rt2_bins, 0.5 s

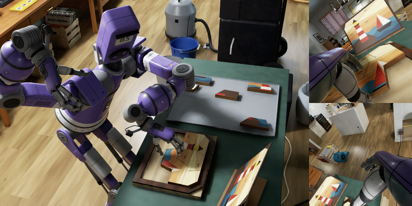R 326 -423 503, 62 53 -57, 40 -85 -35, 96, tips 15 -12 123, 21 106 124, 4 106 125, -13 107 122. L 456 -136 61, 26 6 -96, -93 -24 -27, 63, tips 16 -8 124, 24 -87 126, 6 -86 125, -10 -40 65. Base. Camera 1042 -1116 1151, -44 67 -59, 85 52 -4

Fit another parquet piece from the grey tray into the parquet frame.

0 128 128 128 128 128 128 0 128 128 128 128 128 128 128 128 128 128 128 128 161 151 160 97 102 159 81 127 129 128 128 128 128 128 128 128 128 128 128 128 128 128
